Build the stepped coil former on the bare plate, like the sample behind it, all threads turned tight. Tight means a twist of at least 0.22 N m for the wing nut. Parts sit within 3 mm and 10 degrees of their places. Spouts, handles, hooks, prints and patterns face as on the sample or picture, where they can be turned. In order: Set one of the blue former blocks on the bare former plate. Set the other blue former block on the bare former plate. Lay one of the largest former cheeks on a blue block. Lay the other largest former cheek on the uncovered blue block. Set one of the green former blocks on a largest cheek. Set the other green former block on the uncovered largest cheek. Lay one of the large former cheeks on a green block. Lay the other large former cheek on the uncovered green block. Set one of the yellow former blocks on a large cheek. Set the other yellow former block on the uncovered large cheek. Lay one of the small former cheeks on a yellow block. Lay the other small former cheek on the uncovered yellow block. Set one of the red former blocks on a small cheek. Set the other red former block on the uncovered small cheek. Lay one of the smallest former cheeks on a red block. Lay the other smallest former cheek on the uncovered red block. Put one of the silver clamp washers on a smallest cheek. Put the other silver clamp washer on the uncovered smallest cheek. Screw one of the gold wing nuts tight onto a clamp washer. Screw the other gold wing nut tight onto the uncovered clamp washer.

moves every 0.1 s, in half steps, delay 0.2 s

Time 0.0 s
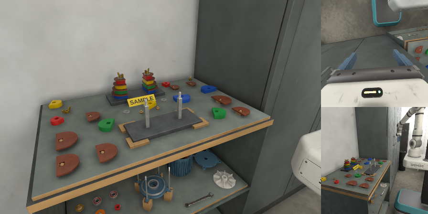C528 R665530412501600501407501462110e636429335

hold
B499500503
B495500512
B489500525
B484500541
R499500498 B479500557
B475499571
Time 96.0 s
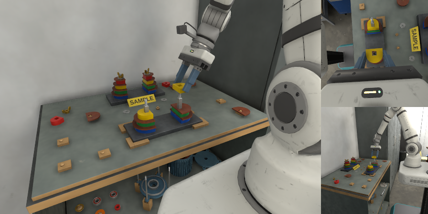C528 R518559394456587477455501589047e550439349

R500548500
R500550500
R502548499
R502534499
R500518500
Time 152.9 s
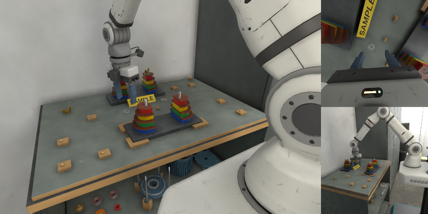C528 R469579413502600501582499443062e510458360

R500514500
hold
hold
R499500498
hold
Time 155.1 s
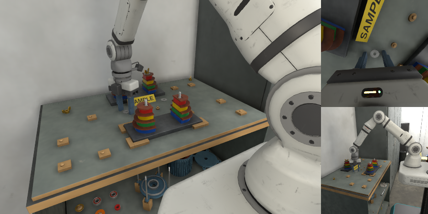C528 R468589414500600500584500445036e507464364

hold
R503502497
R505496496
R506482492
R516450476
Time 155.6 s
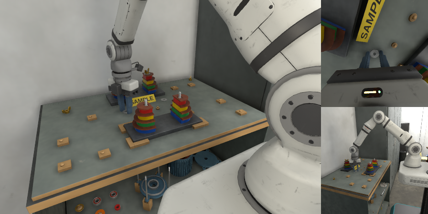C528 R468589414500600500583500445027e507463364

R529422457
R545404435
R556402423
R557408419
R556416421
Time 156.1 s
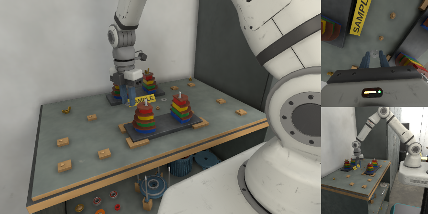C528 R475572403500600500583500445027e519447350

R549430431
R543446442
R532464457
R521476469498502501500
R511488482
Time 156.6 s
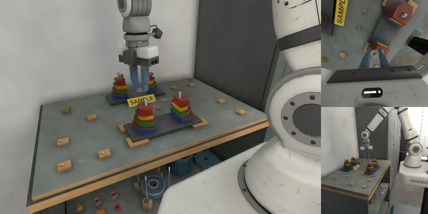C528 R487555386500600500583500445027e532435333

R505496493500500500500
R502502499
hold
hold
hold
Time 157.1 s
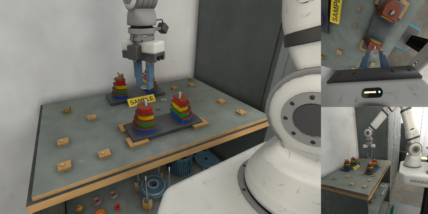C528 R490552381500600500583500444027e536433328

hold
R500504500
R502512499
R502526499
R500536497
R499532498
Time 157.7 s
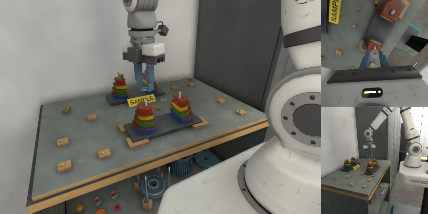C528 R491555381500600500583500444027e535434330

R500526500
R500518500
R500516500
R500516500
R502518499
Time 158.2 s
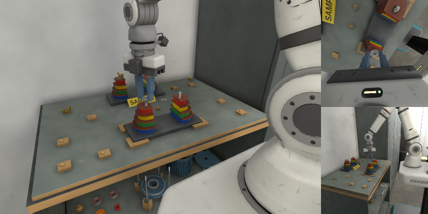C528 R490561381500600500583500444027e531436333

R502520499
R500518500
R500512500
hold
R500504500
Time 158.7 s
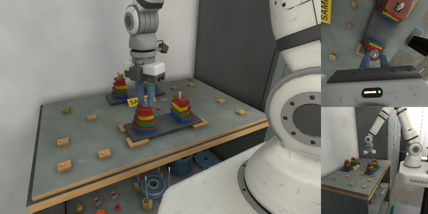C528 R490566381500600500583500444027e529437336

hold
hold
R500504500500500500517
hold
hold
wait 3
